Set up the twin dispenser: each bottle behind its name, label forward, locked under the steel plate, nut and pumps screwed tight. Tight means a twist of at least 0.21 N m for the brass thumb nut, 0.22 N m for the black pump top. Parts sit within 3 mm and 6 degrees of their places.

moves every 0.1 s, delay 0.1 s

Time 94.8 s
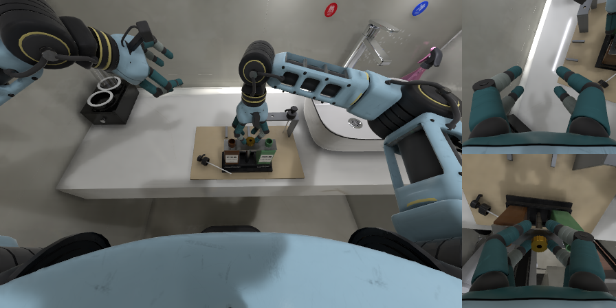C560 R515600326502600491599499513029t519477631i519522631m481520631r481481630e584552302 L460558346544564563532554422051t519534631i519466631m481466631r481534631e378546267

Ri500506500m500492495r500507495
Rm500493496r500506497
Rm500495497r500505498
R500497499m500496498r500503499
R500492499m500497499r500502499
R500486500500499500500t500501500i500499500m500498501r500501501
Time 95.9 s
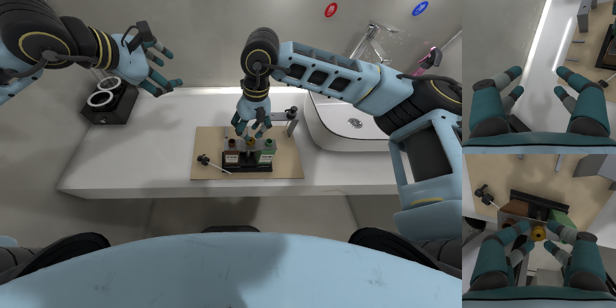C560 R515593324501600497593500538023t519480630i519518629m481515629r481485629e586550302 L460558346544564563532554422051t519534631i519466631m481466631r481534631e378546267

R503513489503480502500t500503500i500496500m500497500r500502500
R502517495501490501500t500502499i500497499m500498499r500502499
R501516498t500503501i500498501m500498501r500502501
R500510499t500503501i500499502m500498502
Rt500503501r500502502
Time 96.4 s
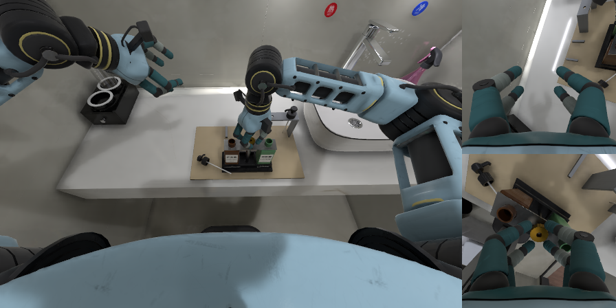C560 R515599321500600500584500555017t519483631i519516630m481514631r481485630e588553300 L460558346544564563532554422051t519534631i519466631m481466631r481534631e378546267

R501501498t500505500i500497501m500496501r500503501
Rt500505500i500495500m500495500r500504500
Rt500505500i500494500m500494500r500505500
Rt500505500i500499500m500494500r500505500
Rt500505500m500495500r500505500
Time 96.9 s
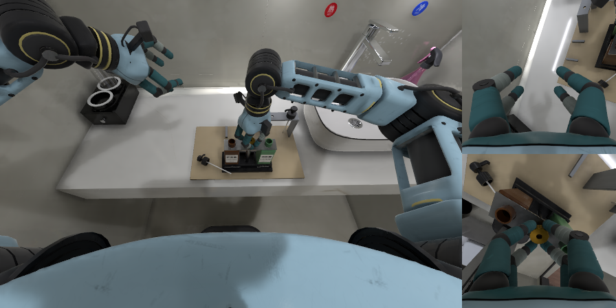C560 R515599321500600500584500554008t519490631i519513632m481508632r481491631e589553300 L460558346544564563532554422051t519534631i519466631m481466631r481534631e378546267

Rt500506500i500501499r500505500
Rt500504498i500493497m500494497r500504498
Rt500508496i500485495m500487494r500511495
Rt500512494i500479492m500481490r500516491
Rr500516492
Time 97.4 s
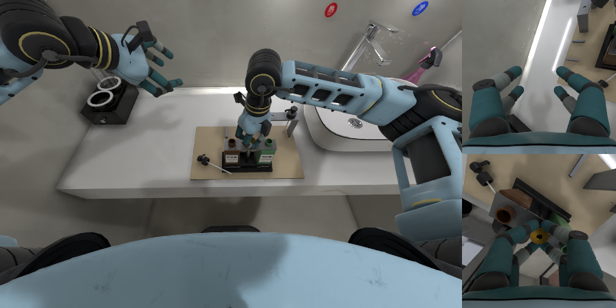C560 R515599321500600500584500554000t519494630i519508630m481506631r481495631e589553300 L460558346544564563532554422051t519534631i519466631m481466631r481534631e378546266

Rm500482491
R500499498501504500500t499506497i500490496m500489495r500509496
R500500499500523500500t499507497i500488495m500488494r500510495
R500500499500545500500t499508496i500486494m500486493r500512494
R500500499500560500500t499509495i500484492m500484491r500513493
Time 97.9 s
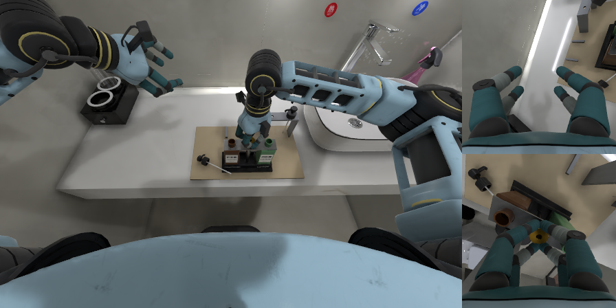C560 R515599321500600500594500533000t520495630i519508631m481503631r481497630e589553300 L460558346544564563532554422051t519534631i519466631m481466631r481534631e378546267

R500500499500565500500
R500500499500566500500
R500500499500567500500t499509496i500485493m500485492
R501500499500567500500
R501500499500567500500
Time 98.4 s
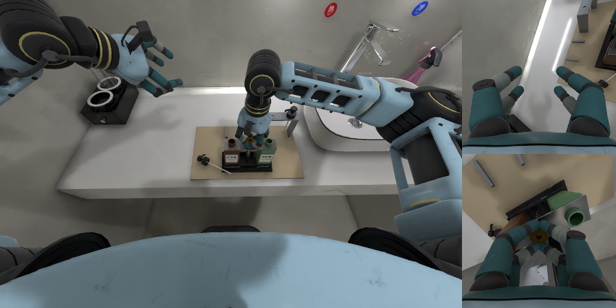C560 R515600321500600500571500430000t520494630i519507630m481502630r481497630e588554301 L460558346544564563532554422051t519534631i519466631m481466631r481534631e378546267

R501500499500567500500
R501500499500566500500
R501500499500566500500
R501500499500566500500
R501500499500567500500
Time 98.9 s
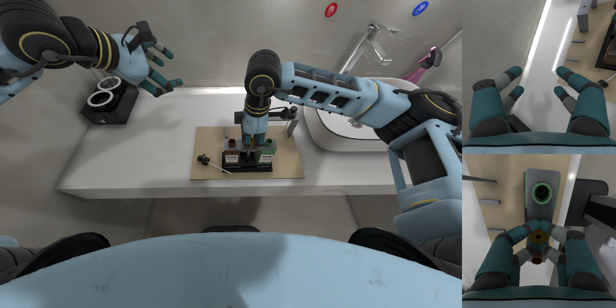C560 R515600321500600500488500401000t520494630i519507630m481502630r481497630e588555300 L460558346544564563532554422051t519534631i519466631m481466631r481534631e378546267

R502500499500567500500
R502500498500567500500e499500500
R502500498500567500500
R502500498500566500500
R502500498500563500500
